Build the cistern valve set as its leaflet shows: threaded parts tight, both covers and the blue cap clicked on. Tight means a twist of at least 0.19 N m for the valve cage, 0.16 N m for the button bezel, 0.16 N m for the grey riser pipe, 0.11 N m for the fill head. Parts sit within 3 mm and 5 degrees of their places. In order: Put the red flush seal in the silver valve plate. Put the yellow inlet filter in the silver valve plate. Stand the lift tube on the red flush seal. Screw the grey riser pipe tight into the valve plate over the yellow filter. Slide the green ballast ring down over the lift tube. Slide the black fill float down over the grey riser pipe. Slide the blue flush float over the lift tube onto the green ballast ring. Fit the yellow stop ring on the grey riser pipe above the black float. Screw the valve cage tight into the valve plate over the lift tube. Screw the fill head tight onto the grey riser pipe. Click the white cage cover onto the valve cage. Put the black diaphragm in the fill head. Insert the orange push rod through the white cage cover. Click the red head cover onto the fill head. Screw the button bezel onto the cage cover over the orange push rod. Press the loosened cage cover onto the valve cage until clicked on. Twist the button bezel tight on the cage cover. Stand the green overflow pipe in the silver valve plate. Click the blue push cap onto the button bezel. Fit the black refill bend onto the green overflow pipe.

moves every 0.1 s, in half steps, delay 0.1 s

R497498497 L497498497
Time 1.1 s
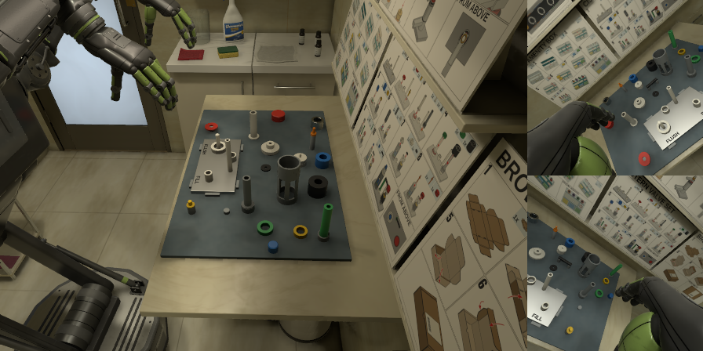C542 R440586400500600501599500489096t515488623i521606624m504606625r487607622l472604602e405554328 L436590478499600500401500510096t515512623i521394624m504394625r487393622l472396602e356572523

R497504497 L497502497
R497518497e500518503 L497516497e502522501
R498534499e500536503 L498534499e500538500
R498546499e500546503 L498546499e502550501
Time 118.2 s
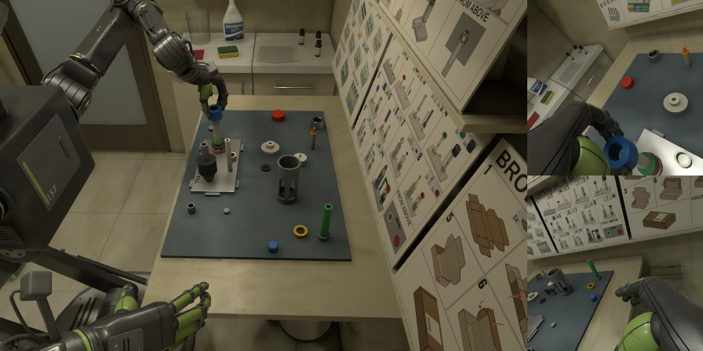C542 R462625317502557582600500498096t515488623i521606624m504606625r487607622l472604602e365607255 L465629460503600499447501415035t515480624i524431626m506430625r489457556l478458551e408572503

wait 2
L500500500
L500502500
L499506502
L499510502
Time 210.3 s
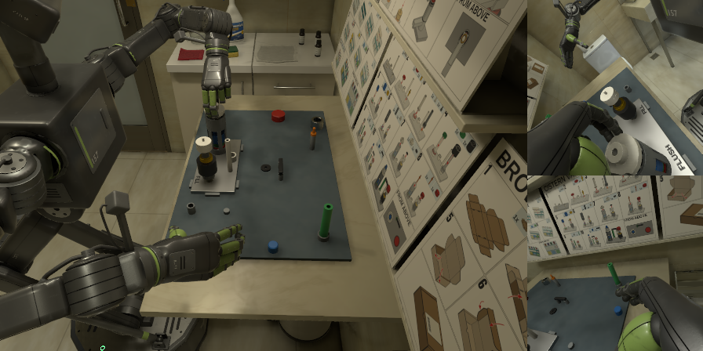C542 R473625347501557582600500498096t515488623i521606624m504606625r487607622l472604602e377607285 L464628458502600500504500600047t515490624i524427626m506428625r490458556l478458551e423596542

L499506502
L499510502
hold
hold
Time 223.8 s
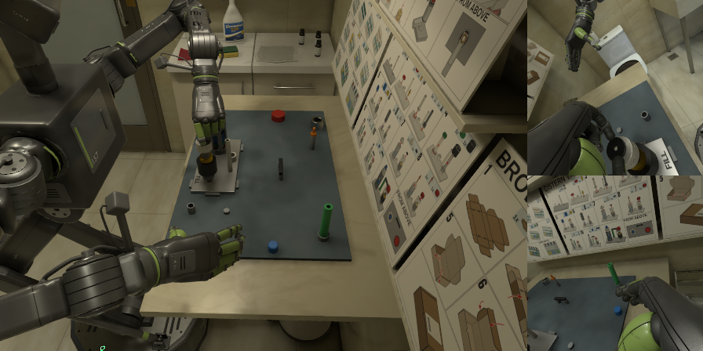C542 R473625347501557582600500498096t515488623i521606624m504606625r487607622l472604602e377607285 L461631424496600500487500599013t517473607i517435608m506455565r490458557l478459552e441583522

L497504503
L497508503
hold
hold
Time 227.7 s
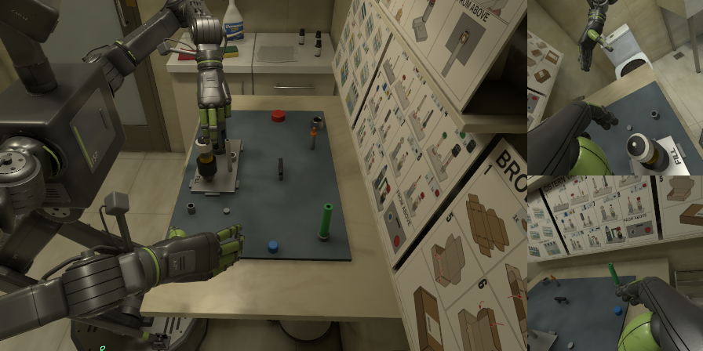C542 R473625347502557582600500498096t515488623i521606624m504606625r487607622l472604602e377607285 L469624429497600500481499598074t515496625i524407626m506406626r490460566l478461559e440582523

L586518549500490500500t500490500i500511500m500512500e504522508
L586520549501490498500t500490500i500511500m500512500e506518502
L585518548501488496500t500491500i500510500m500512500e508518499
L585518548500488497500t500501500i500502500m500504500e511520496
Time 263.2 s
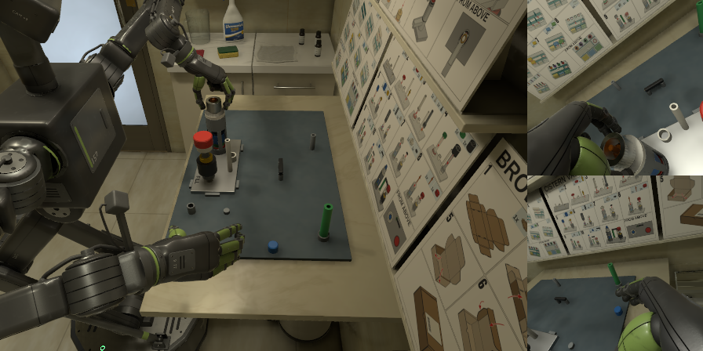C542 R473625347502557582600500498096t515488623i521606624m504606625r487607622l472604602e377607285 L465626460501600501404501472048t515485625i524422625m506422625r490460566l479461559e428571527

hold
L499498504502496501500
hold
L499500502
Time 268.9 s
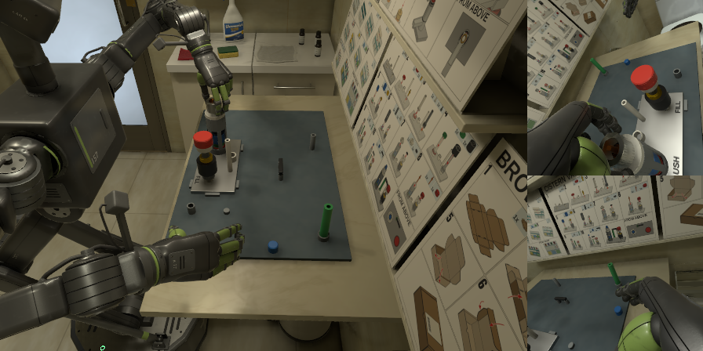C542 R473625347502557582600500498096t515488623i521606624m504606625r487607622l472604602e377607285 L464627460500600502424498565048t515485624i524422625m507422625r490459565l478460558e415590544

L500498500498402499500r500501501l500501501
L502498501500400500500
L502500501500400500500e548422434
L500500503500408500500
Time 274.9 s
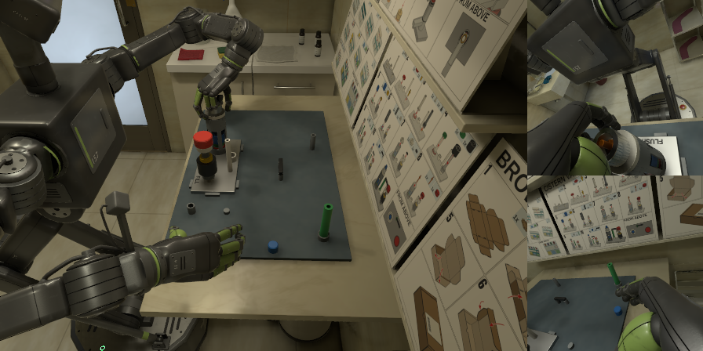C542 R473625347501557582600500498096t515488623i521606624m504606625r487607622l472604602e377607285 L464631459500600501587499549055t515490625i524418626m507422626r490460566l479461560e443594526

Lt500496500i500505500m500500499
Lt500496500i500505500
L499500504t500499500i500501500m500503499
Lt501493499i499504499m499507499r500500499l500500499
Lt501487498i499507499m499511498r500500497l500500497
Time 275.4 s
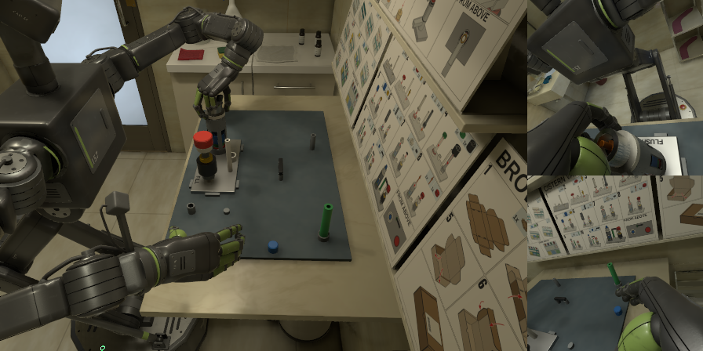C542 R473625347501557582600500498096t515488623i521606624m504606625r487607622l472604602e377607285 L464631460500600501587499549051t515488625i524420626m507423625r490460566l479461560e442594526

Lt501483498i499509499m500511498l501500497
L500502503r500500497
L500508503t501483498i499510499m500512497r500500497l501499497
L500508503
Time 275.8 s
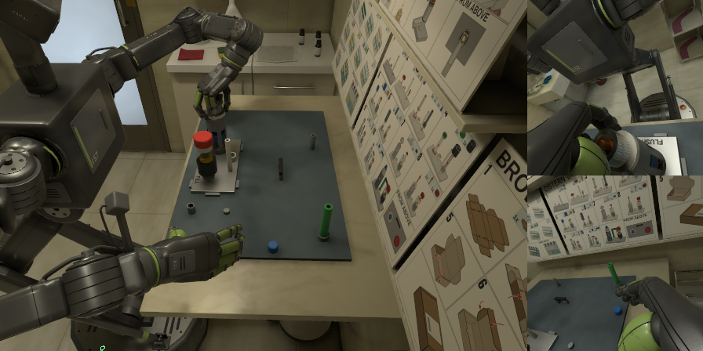C542 R473625347502557582600500498096t515488623i521606624m504606625r487607622l472604602e377607285 L464631460500600501587499549048t515486624i524422625m506424626r490460563l479461557e443595526

L500508503i499509499r500500497
Lr500500497l500500498
hold
Lm500511498r500499497l500500498
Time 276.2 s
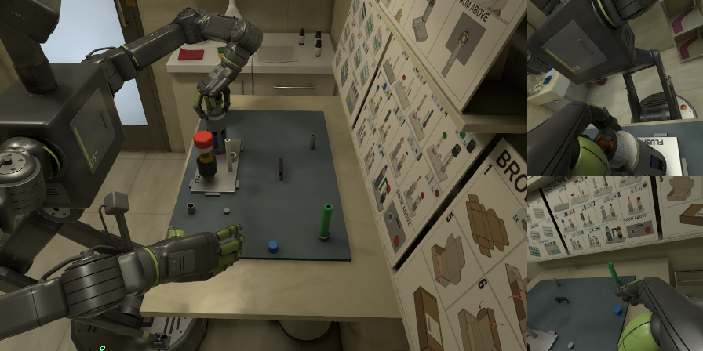C542 R473625347502557582600500498096t515488623i521606624m504606625r487607622l472604602e377607285 L464631459500600501587500549048t515487624i524422625m506424625r490460559l479460554e443595526

L502502504
L502496504
L500494503r499499499l500499499
hold
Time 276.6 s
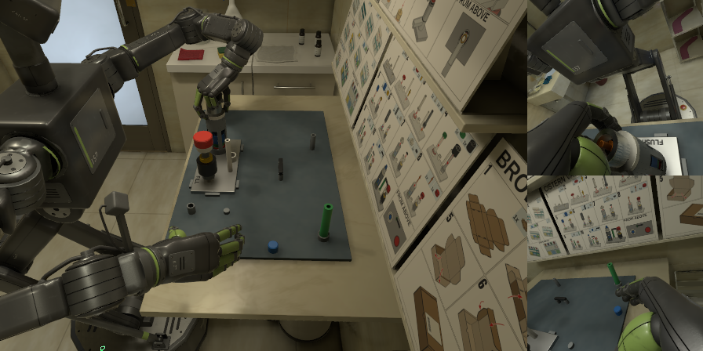C542 R473625347501557582600500498096t515488623i521606624m504606625r487607622l472604602e377607285 L464631459500600501587500549048t515486624i524422626m506424626r490459557l479460552e443595526

hold
L500498503t500485498i499508499m500511498r500499499l500499499
L499498502t500493499i499504499m500505499
Lt500501500i500499500m500499500r500501500l500501500
Lt500502500i500497500m500497500r500501501l500501501
L499492502t500504500i500495500m500495500
L499484502t500507500i500492500m500490500r500500503l501501502
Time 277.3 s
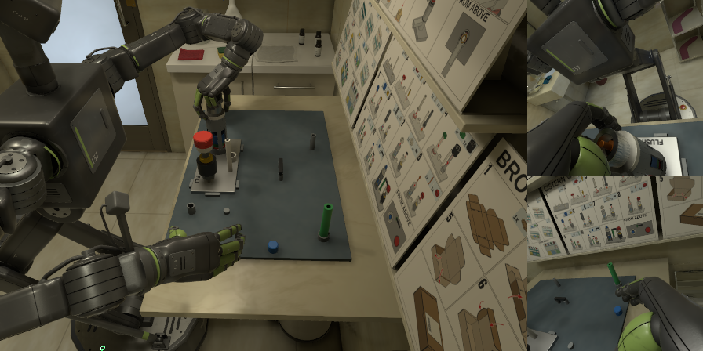C542 R474625347501557582600500498096t515488623i521606624m504606625r487607622l472604602e377607285 L464631459500600501587499549053t515488624i524420626m506422626r490459557l478459552e443594526

L499480502t500505500i500494500m500491499r500501503l501502503e497484497
L499482502t500502500i500497500m500495499r500499505l501501505
L499488502r500500505
Lr500500504l500500503
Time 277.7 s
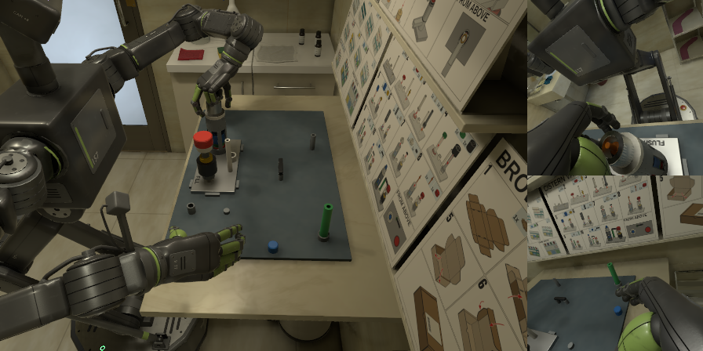C542 R473625347501557582600500498096t515488623i521606624m504606625r487607622l472604602e377608285 L464627459500600501587499549065t515493624i524413626m506413625r490459561l479461556e442592525

Lr500501503l500500502
Lr500500502l500500502
L499498502500502500500t500495500i500504500m500505500r500500502
L497496503
L497494503500504500500t500495500i500504500m500505500
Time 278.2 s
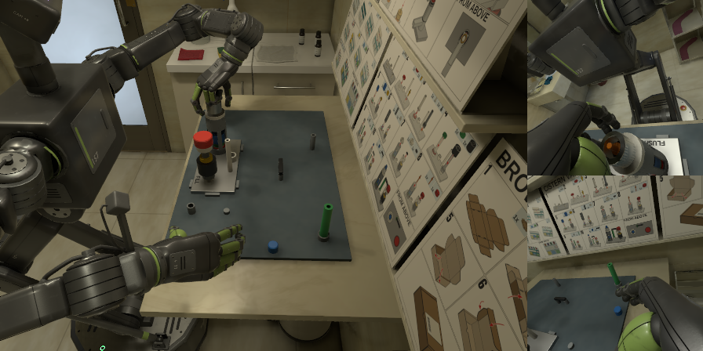C542 R474625347501557582600500498096t515488623i521606624m504606625r487607622l472604602e377608285 L464627459500600501588499548060t515491624i524415626m506416625r490460565l478461559e443592525

Lt500496500i500505500m500505500
Lt500496500i500505500m500505500
Lt500496500i500505500m500505500
Lt500496500i500505500m500505500
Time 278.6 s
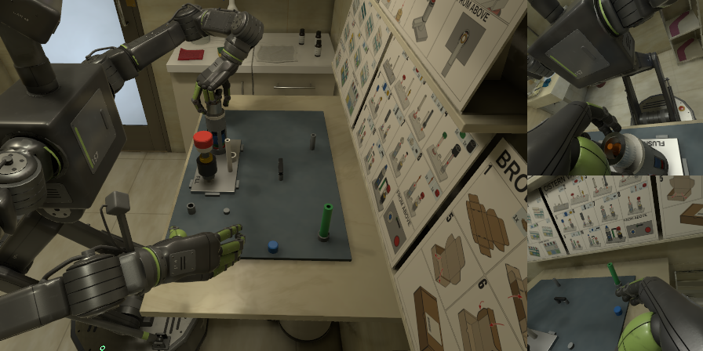C542 R474625347501557582600500498096t515488623i521606624m504606625r487607622l472604602e377608285 L464627460500600501588499547051t515486624i524420626m506421625r490460566l478461559e443592524

Lt500496500i500506500m500505500
Lt500496500i500506500m500505500
Lt500496500i500506500m500505500
Lt500496500i500506500m500505500
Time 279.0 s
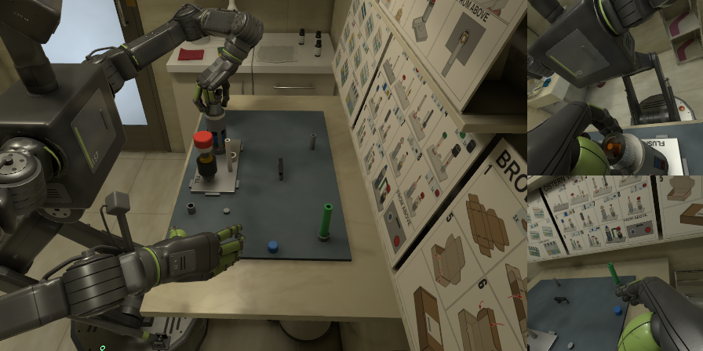C542 R474625347501557582600500498096t515488623i521606624m504606625r487607622l472604602e377608285 L464627460500600501588499547038t515481624i524428626m506428625r490460566l478461559e443592524

Lt500499500i499501500m500505500
Lt500497499i499502499m500501499
Lt500492499i499504499m500502499r500500498l501500499
Lt500489498i499506499m500503499r500500497l501500497
hold
Li499507499m500505499r500500497
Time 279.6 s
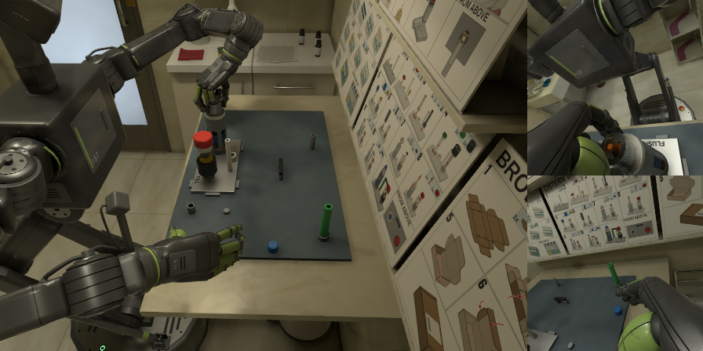C542 R474625347501557582600500498096t515488623i521606624m504606625r487607622l472604602e377608285 L464627460500600501588499547035t515479624i524429626m506430625r490460564l479461557e443592524

Lt501492499i500506499m500504499l500500499
L499498502498502499500t500498500i500502500m500501500r500500501l500500501
L499498502498496499500t500501500i500499500m500499500
L497500503500460500500t500503500i499496500m500496500
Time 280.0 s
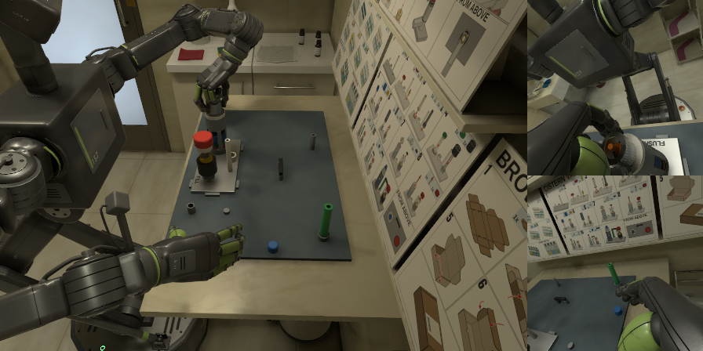C542 R473625347501557582600500498096t515488623i521606624m504606625r487607622l472604602e377608285 L464627459501600501588499547036t515480625i524429626m506429625r490460563l479461557e442592525

L497500503500422500500t500505500i500494500m500494500
L497498503500406500500t500505500i500493500m500494500r500500501l500500501e437502559
L497496503498402499500t500502500r500500502l500500502
L496498502498402499500i500498500e427500552
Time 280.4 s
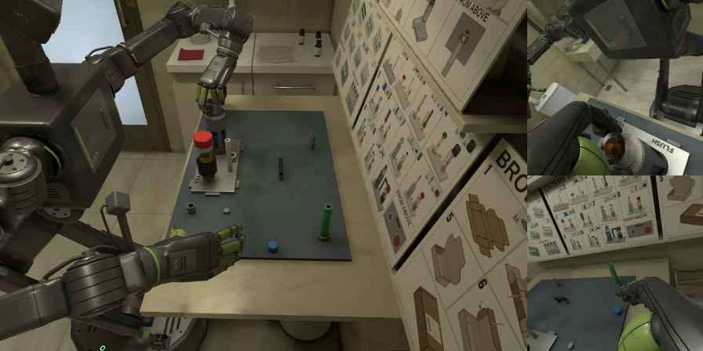C542 R474625347501557582600500498096t515488623i521606624m504606625r487607622l472604602e377607285 L464627460501600502541498591048t515485624i524422626m506423625r490460564l479461558e430593536

L497498500498404499500
L498498499498404499500r500500501
L500498500500404500500e447490524
L500498500500404500500
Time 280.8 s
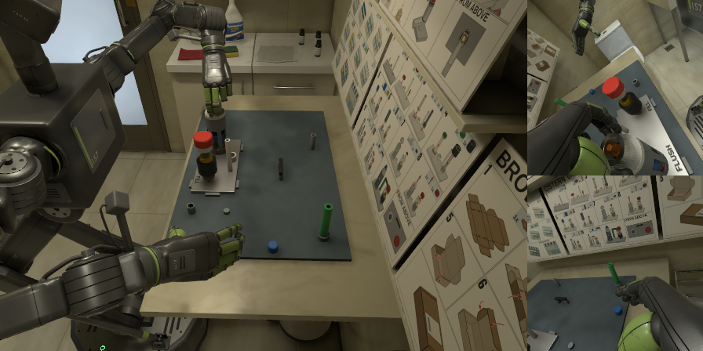C542 R473625347501557582600500498096t515488623i521606624m504606625r487607622l472604602e377607285 L464627460500600502470498595047t515484624i524421626m506422625r490460566l479461559e417592544

L500498500498406499500
L500498500498408499500
L499498502500406500500
L500498500500404500500e522442469
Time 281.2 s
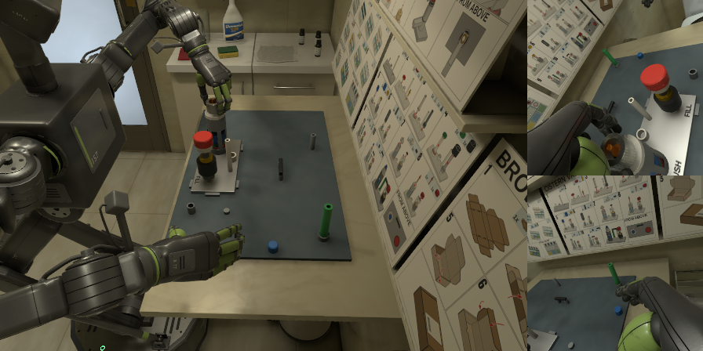C542 R473625347502557582600500498096t515488623i521606624m504606625r487607622l472604602e377607285 L464627460500600502415499553047t515484624i524421626m506422625r490460566l479461559e415587543

L502498501500402500500
L502498501500402500500e541420436
L502498501500404500500
L500498500500434500500
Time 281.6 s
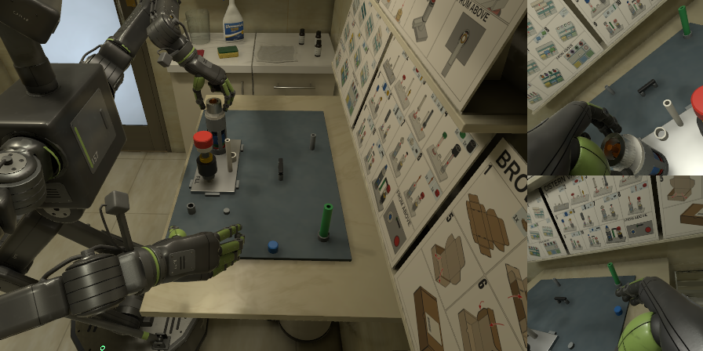C542 R473625347501557582600500498096t515488623i521606624m504606625r487607622l472604602e377608285 L464626460501600501400501492047t515484624i524421626m506422625r490460566l479461559e420575535

L499500502500474500500
L499500504502494501500
hold
hold
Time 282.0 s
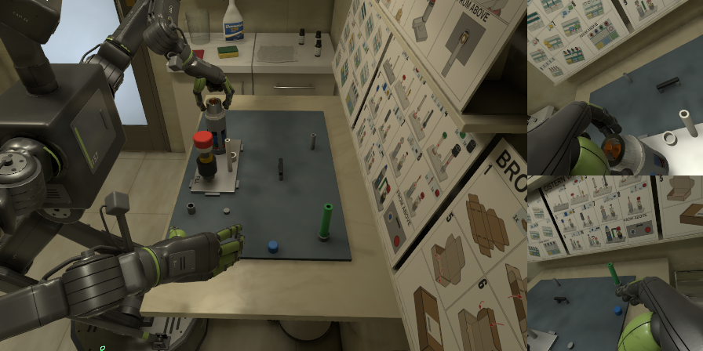C542 R473625347501557582600500498096t515488623i521606624m504606625r487607622l472604602e377608285 L464626460501600502404501471047t515484624i524421626m506422625r490460566l479461559e425568527

L499500502500456500500t500496500i500505500m500504500
L500500503499410502500t500495500i500506500m500505500e535446418
L502498501500394500500t500495500i500507499m500505500
L500498500502392501500t500495500i500507499m500505500e522444402
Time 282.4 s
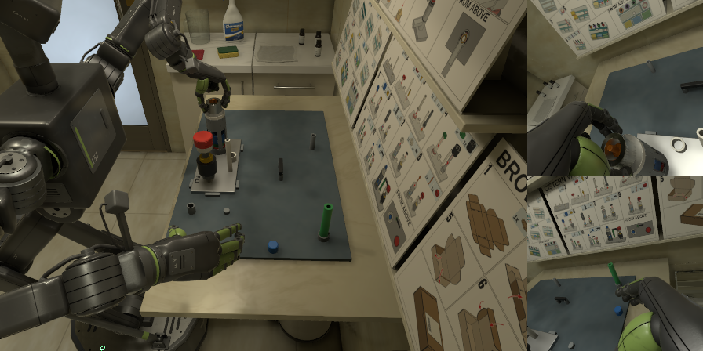C542 R473625347502557582600500498096t515488623i521606624m504606625r487607622l472604602e377608285 L464626460500600501432501427039t515481625i524427626m506427625r490460566l479461559e431560514

L499500502502392501500t500496500i500507500m500505500e510448405
L499498504501406498500t500501500i500502500m500501500e500456420
L499498504500478500500t502495499m500502499r500500499
L500500503500556500500t502491499i499501499m500503499r500500497l500500497e481498531
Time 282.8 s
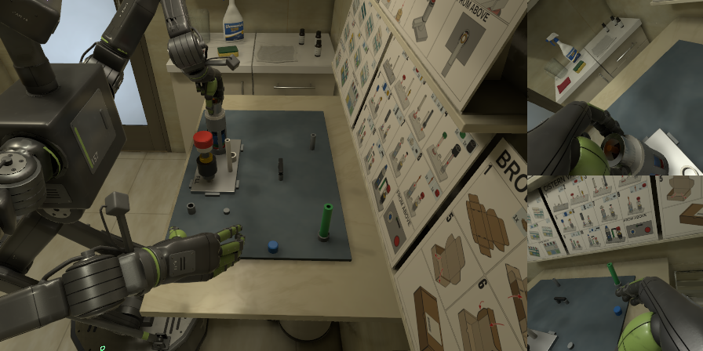C542 R473625347502557582600500498096t515488623i521606624m504606625r487607622l472604602e377607285 L464626460500600502484502401037t514481625i524430626m507428626r490460566l479461559e431552500

L499502504498594499500i499502499l501500497
L499500502498600499500i499504499m500504499r500500497e480534582
L500500500500600500500m500503499r500500497l501499498
L502500501500600500500t499492498l500500498
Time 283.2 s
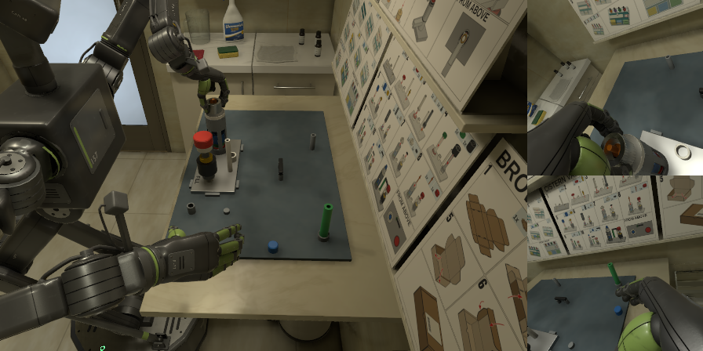C542 R473625347502557582600500498096t515488623i521606624m504606625r487607622l472604602e377607285 L464626460500600501420501440035t516479625i524430625m506429625r490460562l479461556e426558517

L500500500500598500500r500500497l500500498e460564594
L499500502500598500500r500500497l500500498
L499500502500600500500
L499500502498598499500e458580569
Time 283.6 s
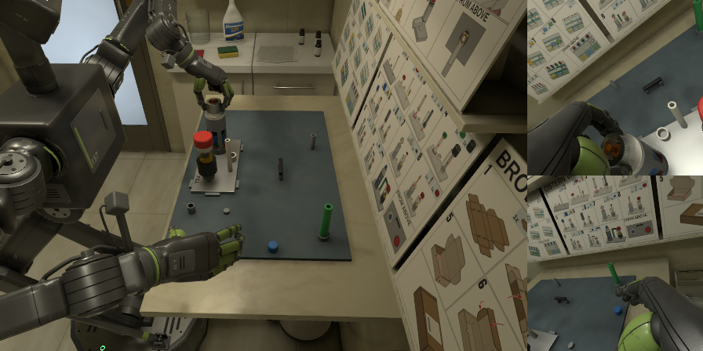C542 R473625347502557582600500498096t515488623i521606624m504606625r487607622l472604602e377608285 L464627460500600502401500510035t516479624i523430625m506429625r491460559l479460553e418575536

L499500502498594499500t499492499r499499499l500499499
L499500502500592500500
L500500500500592500500
L500500500500590500500r500498499e517554511
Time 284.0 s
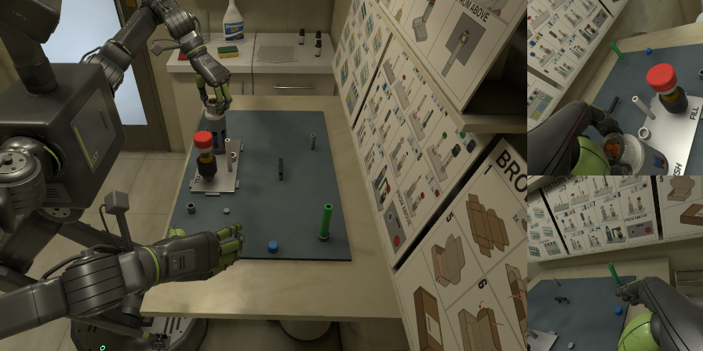C542 R473625347502557582600500498096t515488623i521606624m504606625r487607622l472604602e377607285 L464627460501600502431499572035t515479624i523430625m506429625r490459558l478459553e413587544

L499500502499592502500
L499500502500596503500
L499500502500600500500
L499500502500602500500
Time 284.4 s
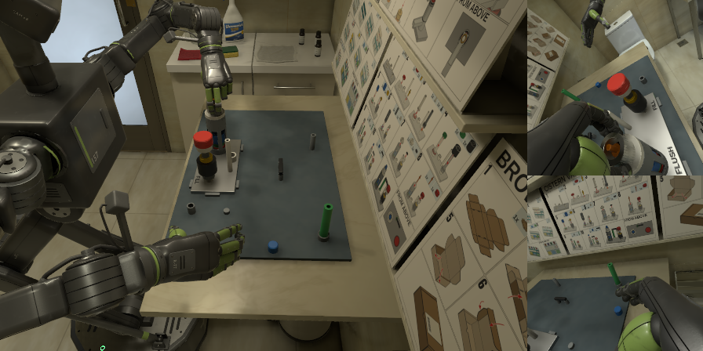C542 R473625347502557582600500498096t515488623i521606624m504606625r487607622l472604602e377607285 L464627460501600502495498600034t515479624i524430625m506429625r490458557l478459552e421594542

L499500502499600502500
L499500502500600503500t498493498m500504499
L497500500502600501500e570492441
L497500500501600498500
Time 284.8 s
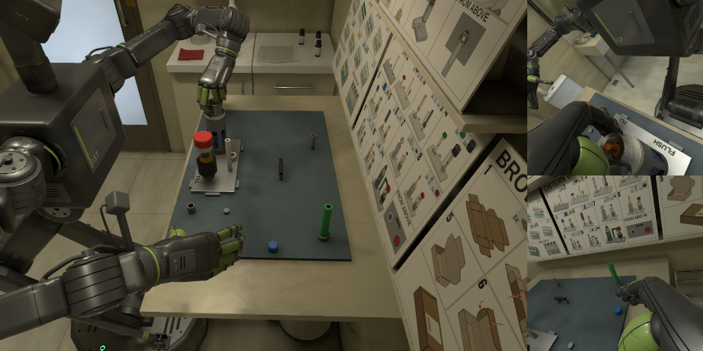C542 R474625347501557582600500498096t515488623i521606624m504606625r487607622l472604602e377607285 L464627460500600500565500576035t515479624i524430625m506429625r490458557l478459552e436594532

L499498502500574500500
L499498502502534501500
hold
hold
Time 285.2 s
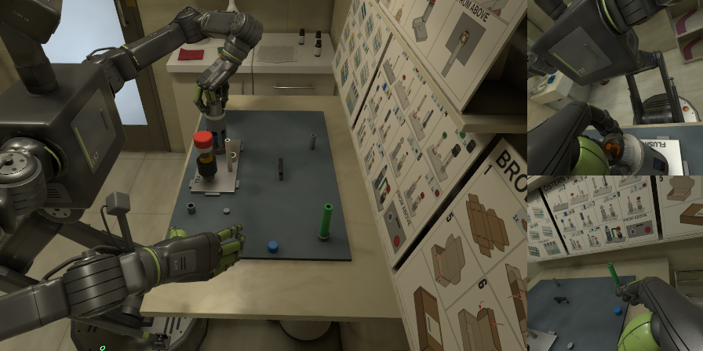C542 R474625347501557582600500498096t515488623i521606624m504606625r487607622l472604602e377607285 L464627460500600500587500550034t514479624i524430625m506429625r490458557l478459552e442594526

L499498502500504500500t499493499
L497500500501526498500t500496500i500502500m500502500
L497500500501538498500t501500500i500499500m500499500
L498498499500492500500t500502500i500497500m500497500e493494505
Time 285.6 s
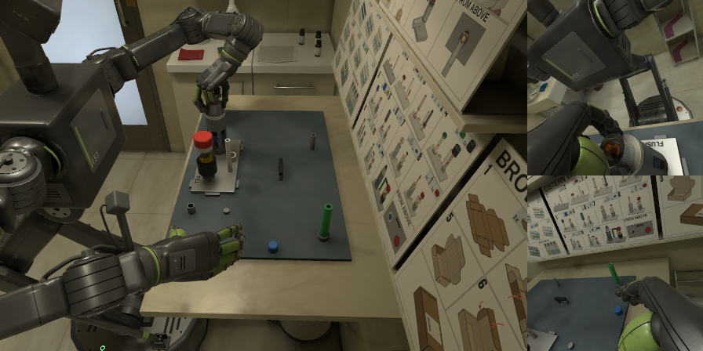C542 R473625347502557582600500498096t515488623i521606624m504606625r487607622l472604602e377607285 L464627460500600501593499536036t515480624i524430625m506429625r490458557l478459552e445594523

L497498500500432500500t500504500i500495500m500495500e459494544
L496496505498402499500t499504500i500495500m500495500
L496498505498396499500t500503500
L499498502500394500500t500501500i500497500m500497500r500501502l500500501e427500559
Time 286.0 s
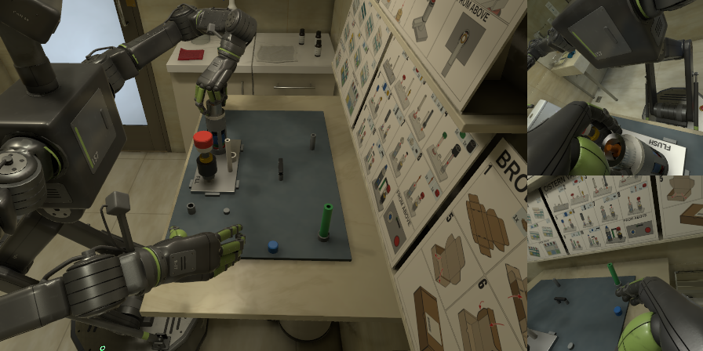C542 R473625347501557582600500498096t515488623i521606624m504606625r487607622l472604602e377607285 L464627460501600501555498584045t514484624i524424625m506424625r490458557l478459552e434594534

L500498500500394500500t501500500r500502503
L500496500498396499500m500499500r500503504l501503503
L500498500498396499500r500502504l501503504
L499498502498400499500l501502503e446486523
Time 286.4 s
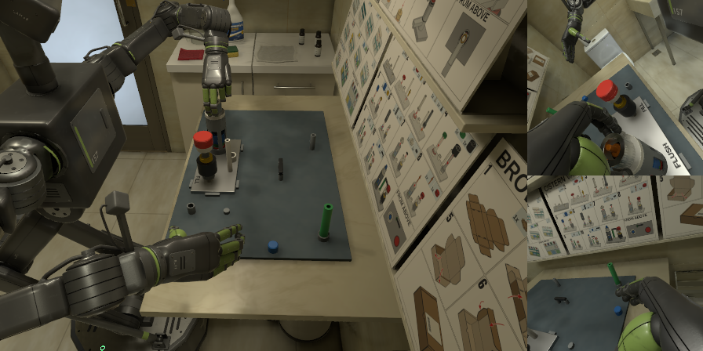C542 R473625347501557582600500498096t515488623i521606624m504606625r487607622l472604602e377607285 L464627460500600502479498598047t515484624i524423625m506422625r490461562l479462555e420594543

L499498502498404499500r500500502
L500498500498406499500r500500502l500500501
L500498500500406500500l500500501
L502498501500404500500r500500502l500500501
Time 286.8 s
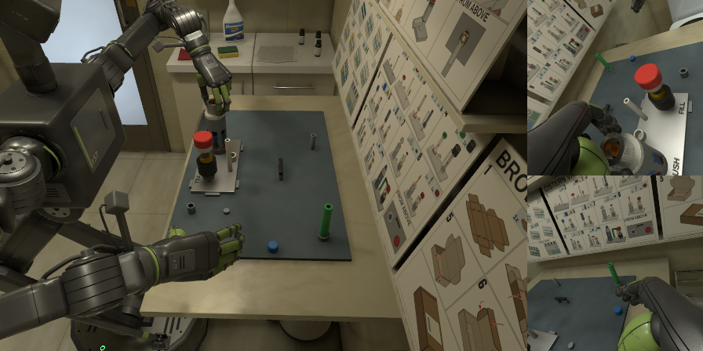C542 R473625347501557582600500498096t515488623i521606624m504606625r487607622l472604602e377607285 L464627460500600502420499560047t515484624i524423625m506422625r490461564l479462557e415589544

L502498501500402500500l500499501e531438461
L502498501500400500500r500499501
L502498501500398500500r500499501l500499501
L502498501501420498500l500500501
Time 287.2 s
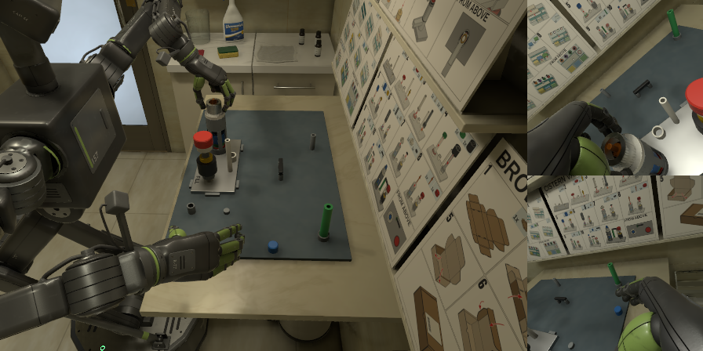C542 R473625347502557582600500498096t515488623i521606624m504606625r487607622l472604602e377607285 L464627460500600501401500489047t515484624i524423625m506422625r490460566l479461558e424575533

L500498500501460498500
L499500502
hold
hold
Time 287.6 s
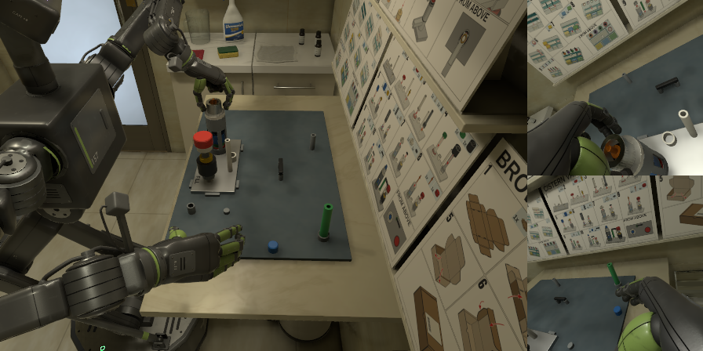C542 R473625347502557582600500498096t515488623i521606624m504606625r487607622l472604602e377607285 L465627460501600501404501472047t515484624i524423625m506422625r490460566l478461559e427571528

hold
L499500502500456503500t500495500i500505500m500505500e518464458
L499500504499410502500
L500498500500394500500i500505500m500505500e531436401
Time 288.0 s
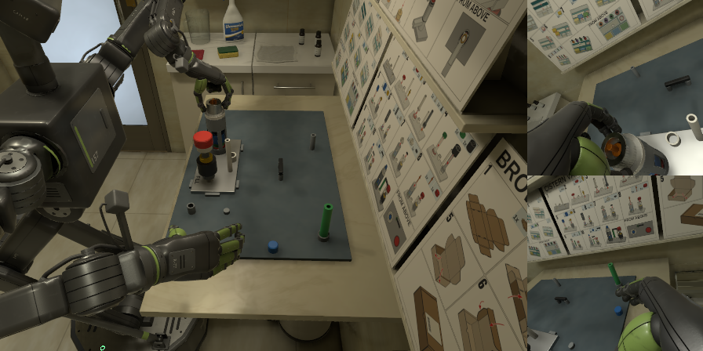C542 R473625347502557582600500498096t515488623i521606624m504606625r487607622l472604602e377607285 L464627460500600501418500443041t514482624i524426625m506426625r490460566l478461559e430565520

L500498500502392501500t501501500i500505500m500505500e510428395
L500496503503390500500i500505500m500505500e502438402
L497496503501406498500t501500500i500501500m500501500e497452418
L499500502500480500500t500495500i500501500m500501499r500500499e485472470
